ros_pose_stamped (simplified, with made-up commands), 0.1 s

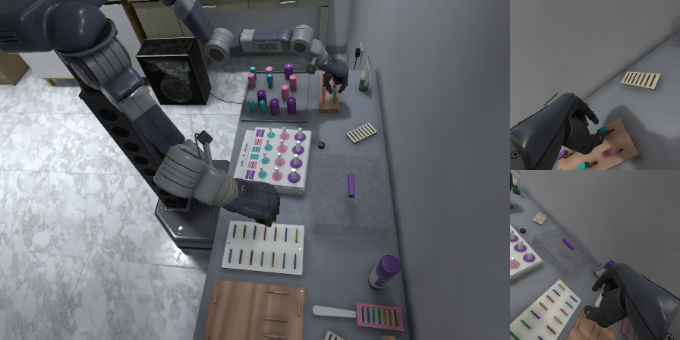R 439 -458 268, 0 0 -100, 99 16 0, 17, tips 15 24 124, 15 69 126, 6 44 74, -10 40 66, -21 39 60. L 642 134 77, 4 0 -100, -100 0 -4, 7, tips 15 -31 124, 15 -62 125, 6 -44 74, -10 -40 66, -22 -39 60. Base. Camera 529 -756 881, -15 55 -82, 99 9 -12
right_pose: {position: {x: 0.4386, y: -0.4585, z: 0.2683}, orientation: {x: 0.649, y: 0.761, z: 0.000, w: 0.000}}
right_gripper: {position: 0.0174}
right_thumb: {thumb_x: 0.0145, thumb_y: 0.0239, thumb_z: 0.1242}
right_index: {index_x: 0.0150, index_y: 0.0690, index_z: 0.1256}
right_middle: {middle_x: 0.0064, middle_y: 0.0436, middle_z: 0.0740}
right_ring: {ring_x: -0.0100, ring_y: 0.0402, ring_z: 0.0663}
right_little: {little_x: -0.0214, little_y: 0.0391, little_z: 0.0597}
left_pose: {position: {x: 0.6417, y: 0.1337, z: 0.0771}, orientation: {x: -0.707, y: 0.707, z: -0.016, w: 0.016}}
left_gripper: {position: 0.0071}
left_thumb: {thumb_x: 0.0150, thumb_y: -0.0309, thumb_z: 0.1240}
left_index: {index_x: 0.0154, index_y: -0.0623, index_z: 0.1254}
left_middle: {middle_x: 0.0062, middle_y: -0.0437, middle_z: 0.0743}
left_ring: {ring_x: -0.0099, ring_y: -0.0400, ring_z: 0.0659}
left_little: {little_x: -0.0216, little_y: -0.0392, little_z: 0.0596}
base: {forward: 0.0000, left: 0.0000, turn_left: 0.000}

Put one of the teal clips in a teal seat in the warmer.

right_gripper: {position: 0.0173}
right_thumb: {thumb_x: 0.0146, thumb_y: 0.0240, thumb_z: 0.1242}
right_index: {index_x: 0.0148, index_y: 0.0693, index_z: 0.1256}
right_middle: {middle_x: 0.0063, middle_y: 0.0438, middle_z: 0.0731}
right_ring: {ring_x: -0.0100, ring_y: 0.0402, ring_z: 0.0665}
right_little: {little_x: -0.0213, little_y: 0.0392, little_z: 0.0597}
left_pose: {position: {x: 0.6415, y: 0.1338, z: 0.0653}, orientation: {x: -0.707, y: 0.707, z: -0.016, w: 0.016}}
left_gripper: {position: 0.0073}
left_thumb: {thumb_x: 0.0149, thumb_y: -0.0308, thumb_z: 0.1241}
left_index: {index_x: 0.0151, index_y: -0.0629, index_z: 0.1255}
left_middle: {middle_x: 0.0062, middle_y: -0.0436, middle_z: 0.0741}
left_ring: {ring_x: -0.0099, ring_y: -0.0400, ring_z: 0.0660}
left_little: {little_x: -0.0213, little_y: -0.0392, little_z: 0.0601}
